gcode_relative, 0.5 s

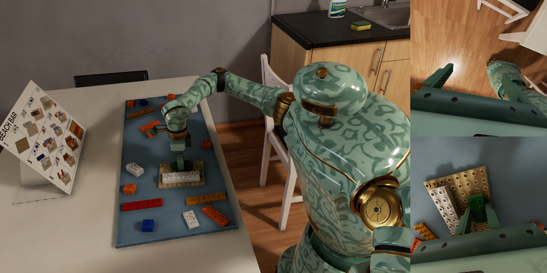R 534 -308 37, 0 0 -100, -20 -98 0, 30. L 350 433 194, 0 0 -100, 0 -100 0, 110. Base. Camera 658 637 792, -19 -81 -56, -97 26 -5

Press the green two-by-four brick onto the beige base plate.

T1 G91 G1 X0.7 Y0.1 Z0.8 A0.0 B0.0 C0.0 S20.5
T2 G91 G1 X0.4 Y-0.1 Z-0.1
